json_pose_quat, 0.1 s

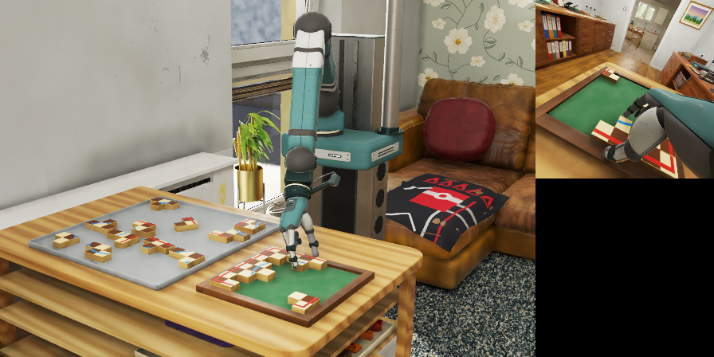R 592 281 32, 1 37 -93, 100 -2 0, 44, tips 16 7 124, 15 87 126, 7 45 64. Base. Camera 1786 1024 610, -79 -56 -27, -58 82 0
{"arm": {"position": [0.592, 0.281, 0.032], "rotation": [0.131, -0.702, -0.688, -0.133], "gripper": 0.044, "thumb": [0.016, 0.007, 0.124], "index": [0.015, 0.087, 0.126], "middle": [0.007, 0.045, 0.064]}, "base": [0.000, 0.000, 0.000]}

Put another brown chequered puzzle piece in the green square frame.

{"arm": {"position": [0.590, 0.271, 0.055], "rotation": [0.126, -0.702, -0.688, -0.129], "index": [0.015, 0.086, 0.126], "middle": [0.007, 0.044, 0.068]}}
